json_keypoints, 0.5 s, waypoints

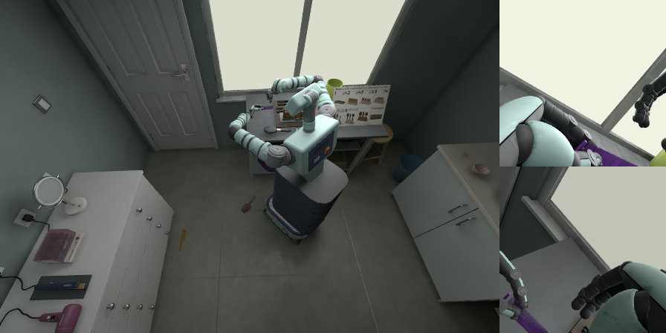R 546 -181 992, 1 11 -99, 87 -49 -4, 26, tips 12 20 105, 18 59 105, 4 59 106. L 571 -133 936, -46 -88 -13, -89 46 4, 0, tips 13 -35 105, 17 -45 105, 4 -46 105. Base. Camera -330 769 1996, 44 -36 -82, -67 -74 -4
{"right": {"points": [545.0, -194.1, 1111.0, 526.4, -169.8, 992.7, 566.5, -192.3, 990.7], "thumb": [12.4, 20.1, 104.9], "index": [18.1, 58.5, 105.4], "middle": [4.0, 58.9, 105.6]}, "left": {"points": [626.7, -27.7, 951.1, 562.4, -128.4, 936.1, 580.1, -137.7, 935.3], "thumb": [13.1, -34.8, 104.5], "index": [17.2, -44.9, 104.7], "middle": [4.1, -45.8, 105.2]}, "base": [0.0, 0.0, 0.000]}

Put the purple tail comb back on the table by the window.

{"right": {"points": [552.6, -191.7, 1050.2, 529.1, -163.7, 933.7, 569.4, -185.4, 929.4], "thumb": [12.3, 20.2, 104.9]}, "left": {"points": [626.6, -27.8, 951.2, 562.3, -128.5, 936.1, 580.1, -137.7, 935.3], "thumb": [15.0, -45.1, 100.7], "index": [16.8, -37.2, 101.3], "middle": [3.5, -42.2, 103.5]}, "base": [0.1, -0.2, 0.000]}
